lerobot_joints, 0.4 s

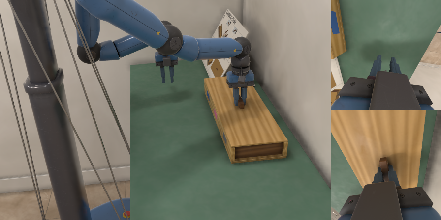R joints -27 43 36 0 -79 -64, 595 43 86, 0 0 -100, 100 1 0, 18. L joints 15 -15 118 0 -103 -104, 331 280 103, 0 0 -100, -100 0 0, 26. Torso joints 785. Base. Camera 258 -1341 825, 3 88 -47, 100 -7 -7
{"right_j1.pos": -26.8, "right_j2.pos": 42.6, "right_j3.pos": 36.2, "right_j4.pos": -0.2, "right_j5.pos": -78.9, "right_j6.pos": -63.7, "right_grip.pos": 19, "left_j1.pos": 14.6, "left_j2.pos": -15.0, "left_j3.pos": 118.4, "left_j4.pos": 0.2, "left_j5.pos": -103.5, "left_j6.pos": -104.5, "left_grip.pos": 28, "t1.pos": 784.8, "forward.pos": 0.0, "left.pos": 0.0, "turn_left.pos": 0.0}

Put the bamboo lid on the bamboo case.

{"right_j1.pos": -26.8, "right_j2.pos": 43.1, "right_j3.pos": 34.7, "right_j4.pos": -0.2, "right_j5.pos": -77.9, "right_j6.pos": -63.7, "right_grip.pos": 42, "left_j1.pos": 14.6, "left_j2.pos": -14.9, "left_j3.pos": 118.3, "left_j4.pos": 0.2, "left_j5.pos": -103.6, "left_j6.pos": -104.5, "left_grip.pos": 28, "t1.pos": 784.7, "forward.pos": 0.0, "left.pos": -0.1, "turn_left.pos": 0.0}
